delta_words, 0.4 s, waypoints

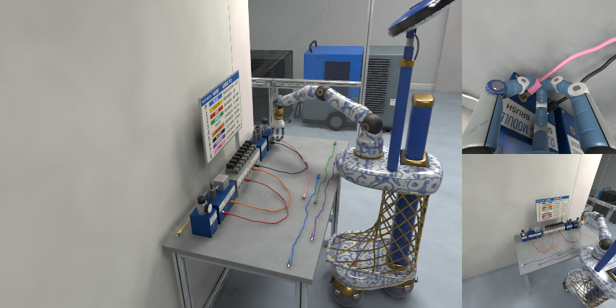R 238 1054 2267, -4 100 1, -12 1 -99, 8, tips 0 -15 146, 8 9 144, -4 8 142. Base. Camera 1928, -3 45 89, 100 7 0

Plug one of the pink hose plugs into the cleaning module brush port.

R left 2 tipaway 1 tipleft 3 open 13t500529481i472479473m523481477 B500500500
